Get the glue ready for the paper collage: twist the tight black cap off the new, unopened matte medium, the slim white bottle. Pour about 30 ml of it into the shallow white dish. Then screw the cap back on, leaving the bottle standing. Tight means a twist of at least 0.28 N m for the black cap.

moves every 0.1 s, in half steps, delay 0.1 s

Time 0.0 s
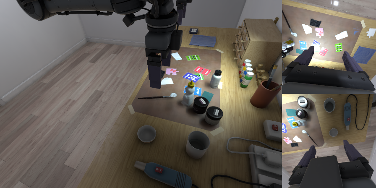C544 R510562333500600500464500407094e427514370 L549570461500600500536500593094e464520492

hold
B500501496
B500503485
B501506470
B502508456
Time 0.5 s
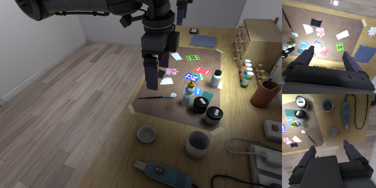C544 R503562328500600500458500409094e424514370 L550570453500600500542500591094e466520490

B502510444
B502512436
B503514431
B503514429
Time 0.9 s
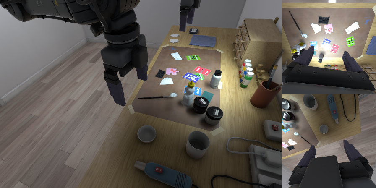C544 R483562316500600500443500418094e412514371 L551570431500600500557500582094e476519481

B503513431
B503512436
B502511444
B501508455
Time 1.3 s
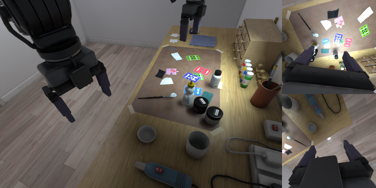C544 R459561306500600500428500430094e400514375 L548570406500600500572500569094e484519470

B501506469
B501503484
hold
hold
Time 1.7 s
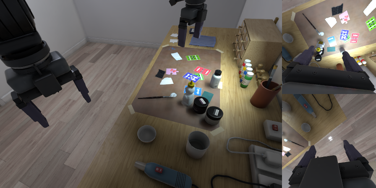C544 R451562305500600500424500435094e396514376 L546570399500600500576500565094e486519466

hold
hold
hold
R508502512497498495474 L508498501500504500460
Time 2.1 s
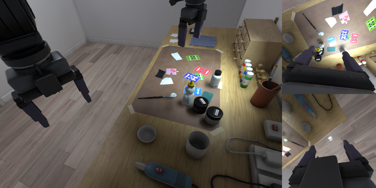C544 R451562305500600500424500435094e396514376 L546570399500600500576500565094e485520466

R518506525493496491500 L518494501500512500460
R531512546489492484500 L534488504500520500460
R540512560484488477500 L546484504500526500500
R547514571480488472500 L552484507500530500469
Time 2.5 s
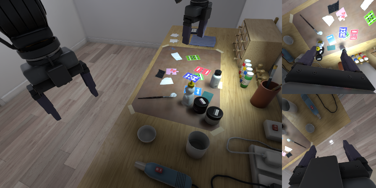C544 R457563314512599492428503430077e393520388 L553568399500600500584500554067e489517464

R550514574479488470500 L554482507500532500500
R552512574479486470500 L554482505500532500500
R552512574480486472500 L554482503500532500500
R550512574480486472500 L554482505500532498500
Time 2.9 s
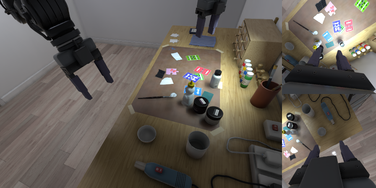C544 R470567332537590478438507422068e386525406 L566564401500600500596500528050e497513461

R550512576479486470500 L554482505500532498500
R550512576479486470500 L554482505500534500500
R550510576481486470500 L554482505500534500500
R550508576479486470500 L554482505500532500500
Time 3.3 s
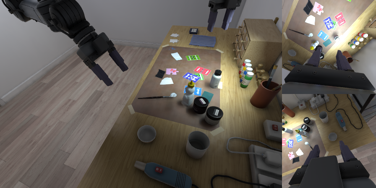C544 R479569347556577471447507415068e377526419 L576560402500600500600500506050e506506458

R549508578479486470500 L552484505500532500500
R548510575480488472500 L548484504498532500500
R543508568482488475500 L544484504500528500500
R532504552487490480500 L532488503500520500500
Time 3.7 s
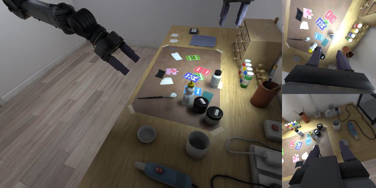C544 R489570363574559467457504410068e371526426 L587557403500600500598500482050e516498457

R521504532490494486500 L520492501500514500500
R509502516 L508498501
L504498501
hold
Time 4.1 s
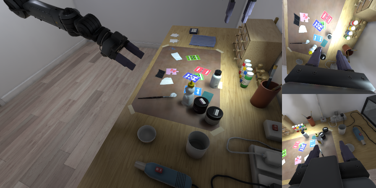C544 R492571368578553467459502409068e370525428 L590556403500600500597501476050e518495456

hold
L500502500
R500506500 L500506500
R500514500e503514505 L500514500e498518502
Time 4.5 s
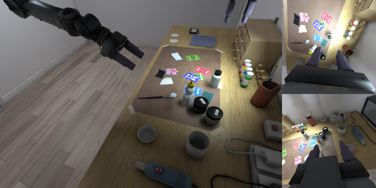C544 R492571368578553467459503409068e371525428 L590556403500600500597500476050e519495456

R500526500e501528504 L500526500e498534502
R500536500e500540502 L498538500e498542502
R500542500e500542500 L500542498e500542502
R500550500e500542498 L500550500e502542502
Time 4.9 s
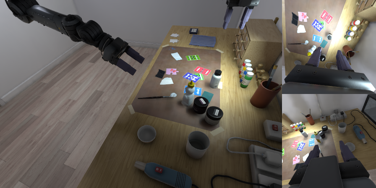C544 R492579368578553467459503409068e371533428 L590564403500600500597500476050e518503456

R500552500e500540498 L500552500e502540502
R500546500e500540498 L500546500e500542502
R500542500e500540500 L500540498e500542502
R500542500e500542500 L500540500e500542502
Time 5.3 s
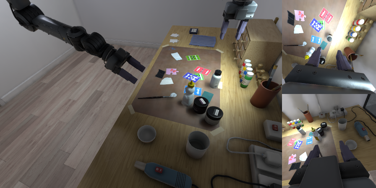C544 R492591368578553467459503409068e371542428 L590576403500600500597500476050e518512456

R500542500e500542500 L500542500e500542502
R500538500e500542500 L502540500e500542502
R500538500e500542500 L500540500e500542502
R500542500e500542500 L500540500e500542502
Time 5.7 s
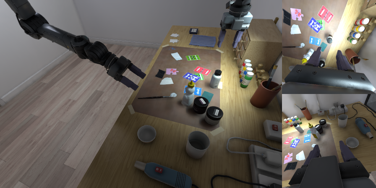C544 R492599368578553467459503409068e371552428 L590584403500600500597500476050e518521456

R500544500e500542500 L500542500e500542502
R500542500e500542500 L500542500e500544502
R500540500e500542502 L500540500e500544502
R500540500e500542500 L500542500e500544502
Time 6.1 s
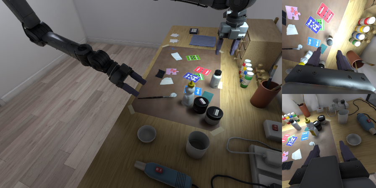C544 R492608368578553467459503409068e371561428 L590593403500600500597500477050e518531457

R500542500e500542500 L500542500e500544502
R500542500e500542500 L500542500e500544502
R500542500e500542500 L500542500e500542502
R500542502e500540500 L500542500e500542502
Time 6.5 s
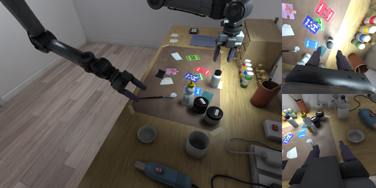C544 R492619368578553467459503409068e371570428 L590604403500600500597500476050e518540457

R500536500e498540502 L500534500e500542502
R500526500e498538502 L500524500e498540500
R500514500e498522502 L500514500e498524500
Re500506502 Le500508500
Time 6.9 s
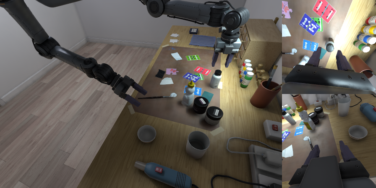C544 R492623368578553467459503409068e371578428 L590608403500600500597501476050e518548456

hold
hold
hold
L502508498500508500496
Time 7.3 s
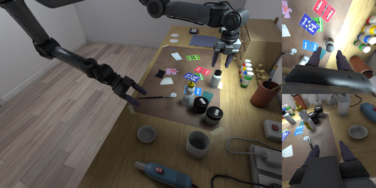C544 R492623368578553467459503409068e371578428 L590608403500600500597500476050e518548456

L504516499500516500500
L504524499500522500500
L502530498500526500500
L502534498498520500500
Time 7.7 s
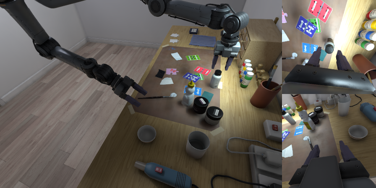C544 R492623368578553467459503409068e371578428 L590614403500600500591500460046e521545456

L502534500498510500500
L502528502
L500520500
L500510498500500498500
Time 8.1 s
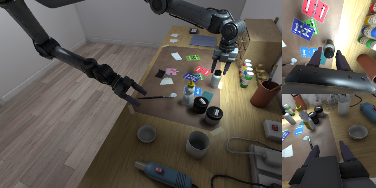C544 R492623368578553467459503409068e371578428 L591619403500600500590500457046e522543456

hold
hold
L500500500500500500475
hold
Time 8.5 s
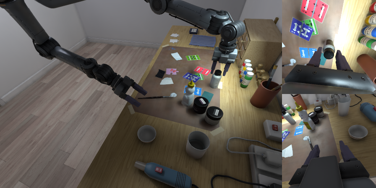C544 R492623368578553467459503409068e371578428 L591619403500600500590500457046e522543456

hold
hold
hold
hold
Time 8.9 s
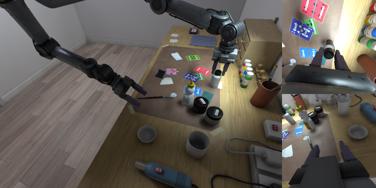C544 R492623368578553467459503409068e371578428 L591619403500600500590500457031e522543456

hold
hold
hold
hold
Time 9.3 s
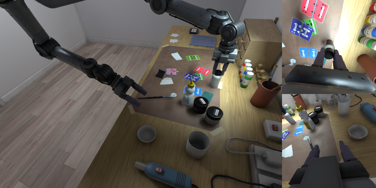C544 R492623368578553467459503409068e371578428 L591619403501600500590500457030e522543456

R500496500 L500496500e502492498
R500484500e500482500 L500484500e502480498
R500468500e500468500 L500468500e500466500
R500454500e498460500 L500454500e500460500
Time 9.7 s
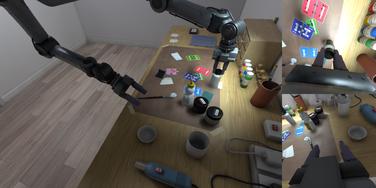C544 R492620368578553467459503409068e371574428 L591616403500600500590500457031e522539456

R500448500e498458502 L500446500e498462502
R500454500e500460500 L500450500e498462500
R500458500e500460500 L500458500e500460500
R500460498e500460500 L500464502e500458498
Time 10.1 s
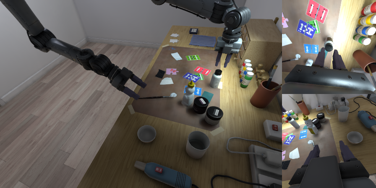C544 R492609368578553467459503409068e370565429 L591605403500600500590500457021e522531456

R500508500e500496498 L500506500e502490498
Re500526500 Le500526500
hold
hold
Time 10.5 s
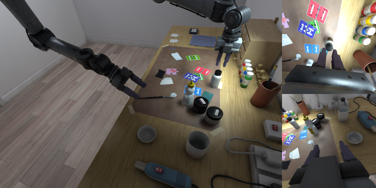C544 R492610368578553467459503409068e370566429 L590606403500600500590500457021e522532456

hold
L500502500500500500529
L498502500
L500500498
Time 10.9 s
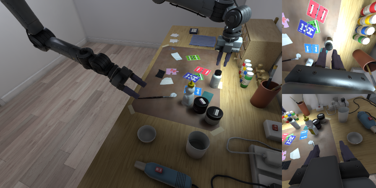C544 R492610368578553467459503409068e371566429 L591606403501600500590499457021e522532456

hold
hold
hold
hold
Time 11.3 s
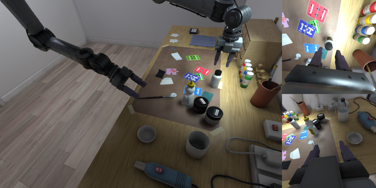C544 R492610368578553467459503409068e371566429 L591606402501600500590499457050e522531456

hold
R500504500 L500504500
R500518500e500518500 L500518500e500514498
R500534500e500534500 L500534500e500532498
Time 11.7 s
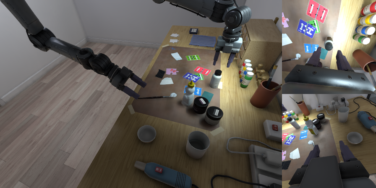C544 R492612368578553467459503409068e371567428 L591607402501600500590499457050e522532456

R498546500e500542500 L498546500e502538498
R500548500e500542498 L498548500e503536496
R502542500e500540500 L500542500e500538498
R500528500e500538502 L502530500e498542500
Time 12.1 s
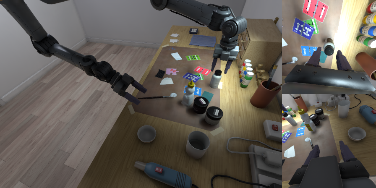C544 R492622368578553467459503409068e371576428 L591617402501600500590499457050e522541456

R500512500e497526504 L500514500e498530500
R500502500 Le498512500
hold
R500502500
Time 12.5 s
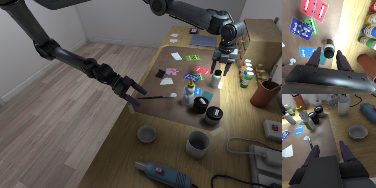C544 R492623368578553467459503409068e371579429 L591619402501600500590499457050e522545456

hold
L500500502500500502496
hold
L500500502500500500500
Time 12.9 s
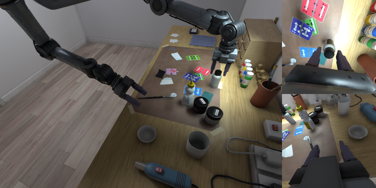C544 R492623368578553467459503409068e371579429 L591619403500600500590500457050e522544456

hold
L498502500500500500475
hold
hold
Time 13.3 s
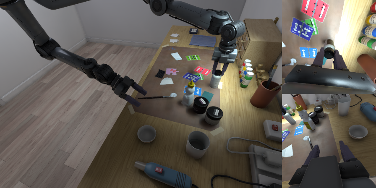C544 R492623368578553467459503409068e371579429 L590619403500600500590500457031e522545456

hold
hold
hold
R500496500 L502496500
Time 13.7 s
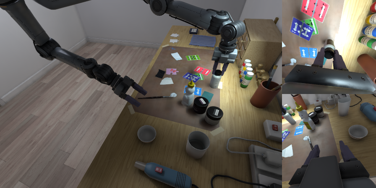C544 R492623368578553467459503409068e371579429 L590619403500600500590500457030e522545456

R500484500e500486500 L502484500e500486500
R500468500e500468500 L500468500e500470500
R502454498e500458500 L500454500e498460500
R500448500e500458502 L500446500e498462502
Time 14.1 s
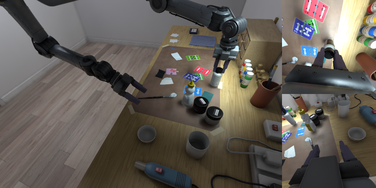C544 R492617368578553467459503409068e370574429 L591613403500600500590500457030e522539456

R500454500e500460502 L500452500e498462500
R500460500e500460500 L500460500e500460500
R500462500e500460498 L498462500e500460500
R500460500e500460500 L500458500e500458500
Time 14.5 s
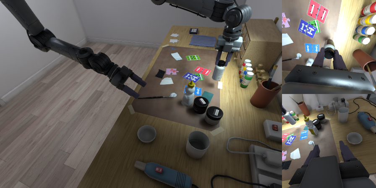C544 R492607368578553467459503409068e370565429 L591603403500600500590500457030e522531456

R500466500e500460498 L500466500e502458498
R500480500e502466498 L500480500e502462498
L500494500
hold
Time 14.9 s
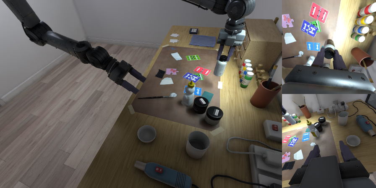C544 R492602368578553467459503409068e371558429 L590598403500600500590500457030e522523456

hold
hold
hold
hold
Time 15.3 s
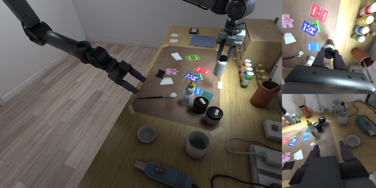C544 R492602368578553467459503409068e371558429 L591598403500600500590500457030e522524456

R503510505498500498500 L490500510500506500500
R507524509497498495500 L478502523500512500500
R509544518497496493500 L459506540500520500500
R515560521495496493500 L443504547500528500500
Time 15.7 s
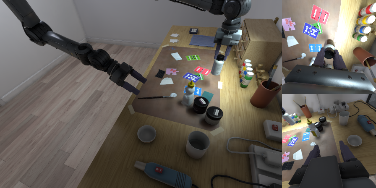C544 R494607370580550467461502408068e371558428 L586598407500600499586499449030e516532461

R516566525493496491500 L432506539502532500500
R516562525493496491500 L426504516502532502500
R511546516495496493500 L420502484500534502500
R508530510497498495500 L415500463500536500500
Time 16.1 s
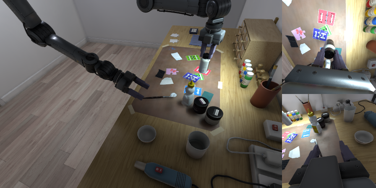C544 R497620375584543467463500407068e375558425 L570599411500600500571500430030e502544464

R503514505 L413500454500534500500
R501504504 L413500452500534502500
L413500452502534502500
L415500451500534500500
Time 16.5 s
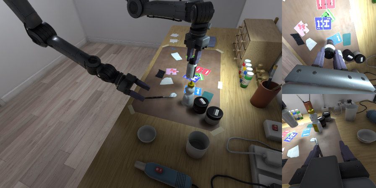C544 R497622376584542467464500407068e376558425 L550599401500600500550500414030e490548459

L415502451500534500500
L417506451500534500500
L420510448500534500500
L422516446500534502500
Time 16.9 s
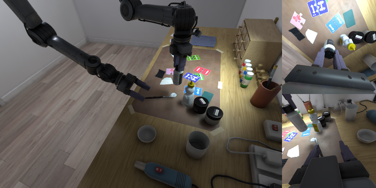C544 R497622376584543467463500407068e376558425 L532601390501600500526500404030e483549457

L425520442500534502500
L427522443500534500500
L428524445500532500500
L436522450500530502500
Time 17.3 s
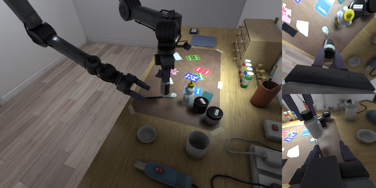C544 R497622375584543467463500407068e376558425 L516606377501600501501501400030e483548453

L452514461498522502500
L468508474498514500500
L484504489500508500500
hold
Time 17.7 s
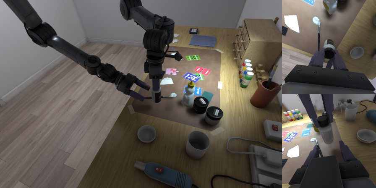C544 R497622376584543467463500407068e376558425 L508608371500600500488500401030e484546451

hold
hold
R507500495500500500490 L500500500500536500500
R517500493 L500500500500574500500
